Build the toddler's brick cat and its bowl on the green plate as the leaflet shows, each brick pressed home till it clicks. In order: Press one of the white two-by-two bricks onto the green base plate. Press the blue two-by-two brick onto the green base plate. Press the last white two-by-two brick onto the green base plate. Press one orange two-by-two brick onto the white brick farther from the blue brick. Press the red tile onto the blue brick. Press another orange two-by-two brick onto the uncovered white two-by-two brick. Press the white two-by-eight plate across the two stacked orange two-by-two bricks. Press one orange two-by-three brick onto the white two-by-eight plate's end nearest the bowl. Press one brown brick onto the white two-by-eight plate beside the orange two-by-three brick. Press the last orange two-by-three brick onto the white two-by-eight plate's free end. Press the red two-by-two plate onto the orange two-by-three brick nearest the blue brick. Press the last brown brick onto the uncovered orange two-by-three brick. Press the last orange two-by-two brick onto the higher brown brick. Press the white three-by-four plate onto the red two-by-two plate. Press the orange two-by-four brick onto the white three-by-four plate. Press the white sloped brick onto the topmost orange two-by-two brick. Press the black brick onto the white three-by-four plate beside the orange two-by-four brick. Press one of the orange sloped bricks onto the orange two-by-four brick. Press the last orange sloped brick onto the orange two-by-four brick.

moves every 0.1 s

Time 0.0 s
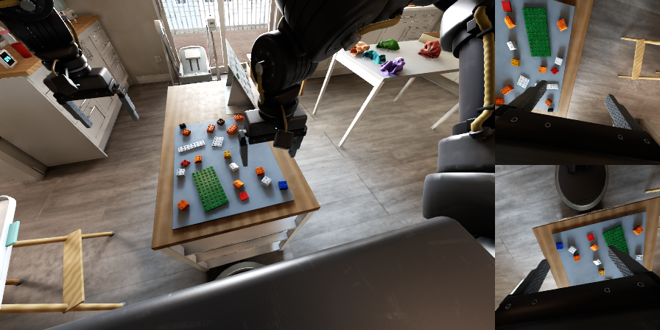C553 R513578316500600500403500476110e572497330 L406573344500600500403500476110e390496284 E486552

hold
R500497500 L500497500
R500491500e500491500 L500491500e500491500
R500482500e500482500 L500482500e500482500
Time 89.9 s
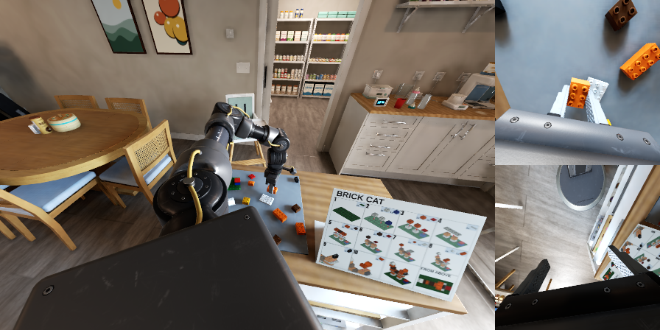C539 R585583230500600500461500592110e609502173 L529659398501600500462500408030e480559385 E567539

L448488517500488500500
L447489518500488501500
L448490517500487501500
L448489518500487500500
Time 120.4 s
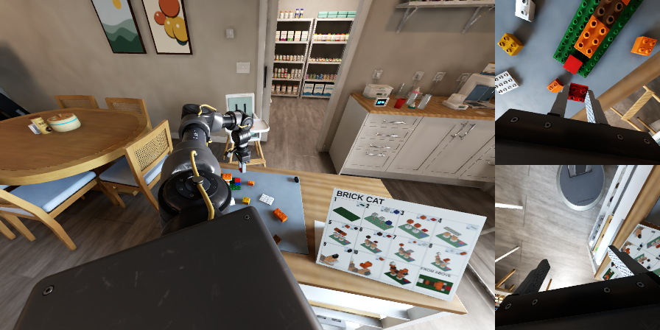C539 R585583230500600500461500592110e609502173 L490650426500600500463500593031e454559382 E567539

L469488484500518500500
L470490485500517500500
L473493487500515500500
L478499490499511500500
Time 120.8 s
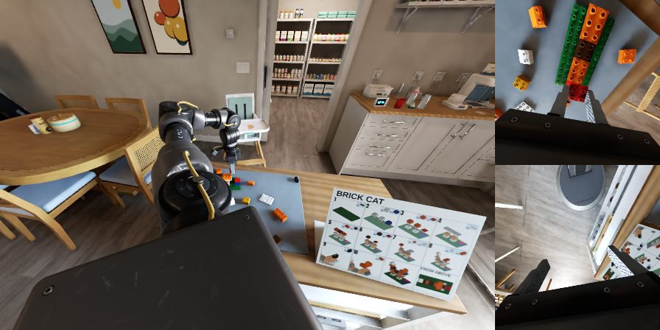C539 R585583230500600500461500592110e609502173 L478646420501600501487499599031e440555377 E567539

L484504493499507500500
L491507496
L498507499
L500505500
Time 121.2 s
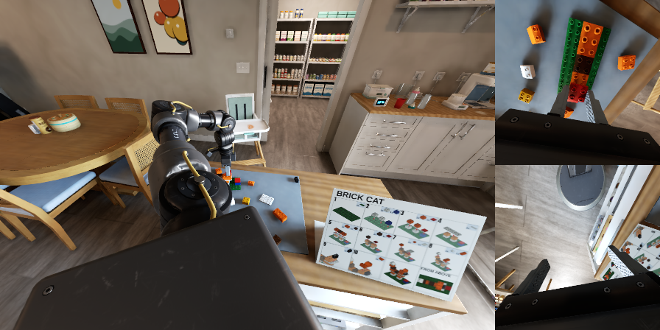C539 R585583230500600500461500592110e609502173 L473648418501600500493500600031e437554376 E567539

L500503500
hold
hold
hold
L500502499500501500500
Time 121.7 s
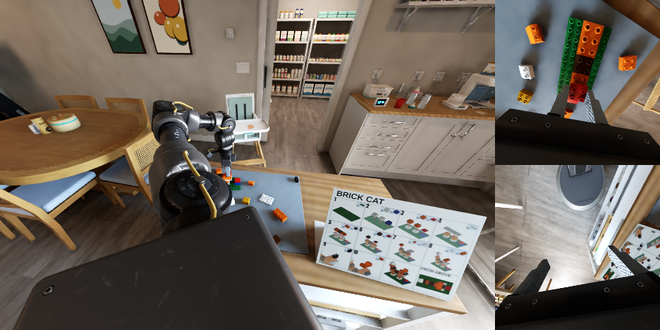C539 R585583230500600500461500592110e609502173 L473649418501600500493500600031e437554376 E567539

L501504499
L501504499
L500503499
L499504499
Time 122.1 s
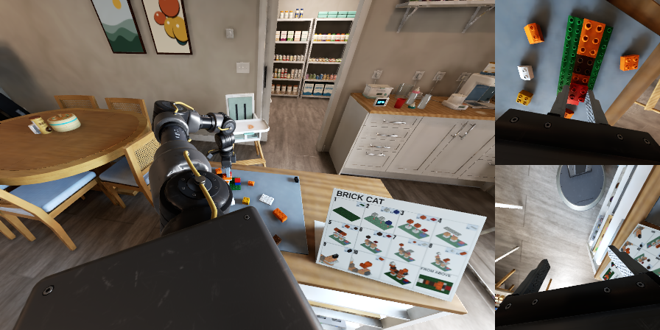C539 R585583230500600500461500592110e609502173 L473651417500600500494500600031e438554376 E567539

L500504500
L500505500
L500507500
L500509500
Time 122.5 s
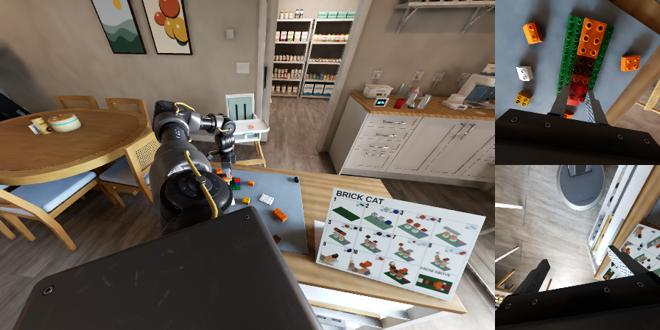C539 R585583230500600500461500592110e609502174 L473652418501600500494500600031e438555377 E567539

L500510500
hold
hold
hold
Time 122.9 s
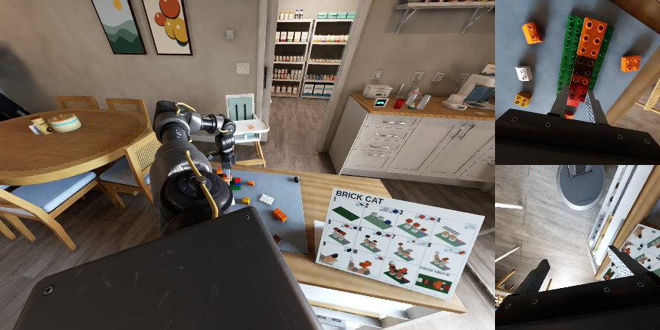C539 R585583230500600500461500592110e609502174 L473652418501600500494500600031e438555377 E567539

L500505500
L500501500499500500513
L500500500
L500499500500500500500
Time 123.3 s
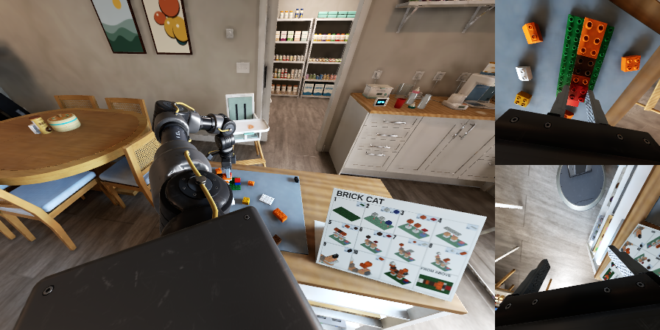C539 R585582230500600500461500592110e609502173 L473652417500600500493500600031e438555376 E567539

hold
hold
hold
hold
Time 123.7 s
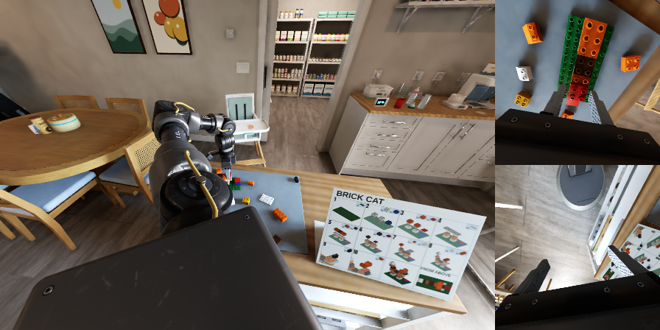C539 R585582230500600500461500592110e609502173 L473652417500600500494500600044e438555376 E567539

hold
L501492499e497502499
L503483496e494502497
L509478486500503500500
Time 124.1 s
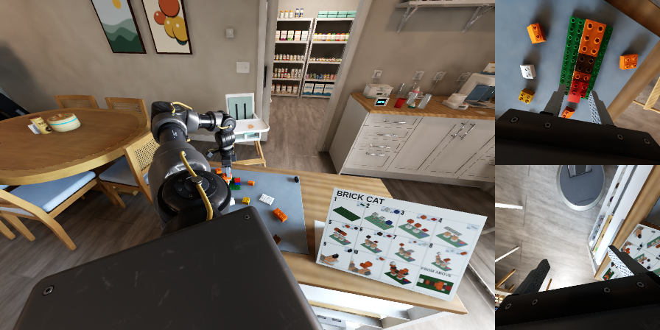C539 R585582230500600500461500592110e609502173 L474647416500600500494500600044e436555375 E567539

L516479474500506500500
L524487463500509500500
L529496457500512500500
L531503454499515500500
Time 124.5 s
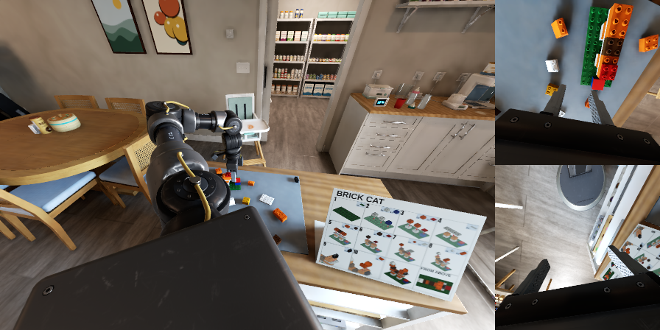C539 R585582230500600500461500592110e609502173 L485643401500600501509499600044e434554374 E567539

L531506454499516500500
L531509453499515500500
L531510453500515500500
L531511453500515500500
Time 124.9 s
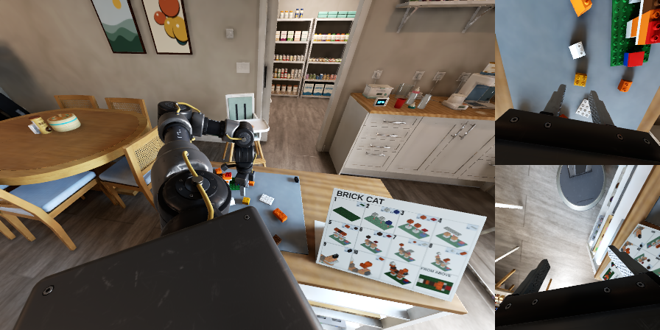C539 R585582230500600500461500592110e609502173 L498647381500600501531499595044e441555377 E567539

L530510454499515500500
L530511454499515500500
L531512454499515500500
L531512455500515500500e551512512
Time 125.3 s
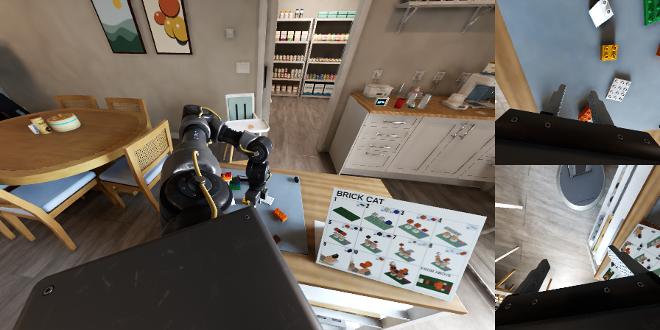C539 R585582230500600500461500592110e609502173 L511652362500600500551500586044e456560383 E567539

L530512455500515500500e556512509
L530512454500515500500e561513506
L529513454499514500500
L527512459499512500500e561513496
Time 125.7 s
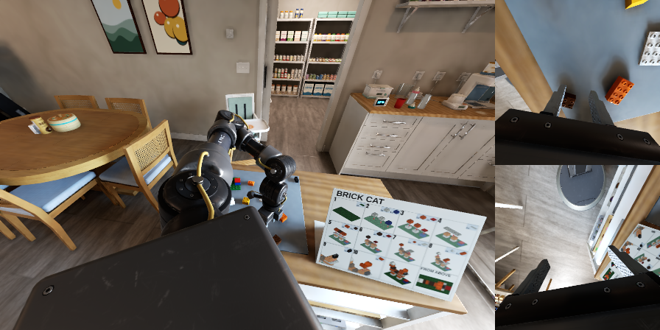C539 R585583230500600500461500592110e609502173 L523657343500600500568500574044e482566385 E567539

L523511465500510500500e558507493
L516509477500506500500e542501493
L509508485e525501495
L504505493
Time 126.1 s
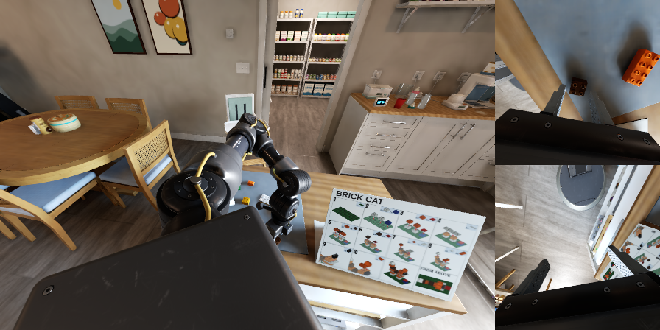C539 R585583230500600500461500592110e609502174 L529661334500600500573500569044e500568382 E567539

hold
hold
hold
L501505501
